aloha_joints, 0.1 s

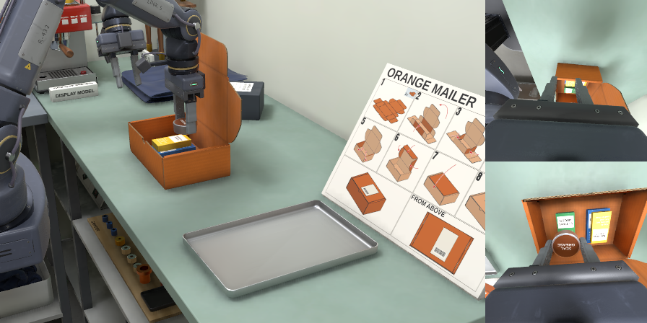R joints -40 45 -24 85 -3 60 22, 498 -38 112, 0 0 -100, 0 100 0, 52. L joints 14 21 11 99 1 61 -95, 448 201 150, 0 -42 -91, 100 0 0, 35. Torso joints 462. Base. Camera 4 -1289 625, 41 81 -41, 89 -45 0
[0.251, 0.360, 0.187, 1.731, 0.023, 1.066, -1.657, 0.32, -0.689, 0.785, -0.418, 1.477, -0.045, 1.050, 0.386, 0.48, 0.462, 0.000, 0.000, 0.000]

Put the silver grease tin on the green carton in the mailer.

[0.251, 0.360, 0.187, 1.730, 0.023, 1.066, -1.657, 0.32, -0.670, 0.820, -0.411, 1.505, -0.041, 0.985, 0.382, 0.43, 0.462, 0.000, 0.000, 0.000]
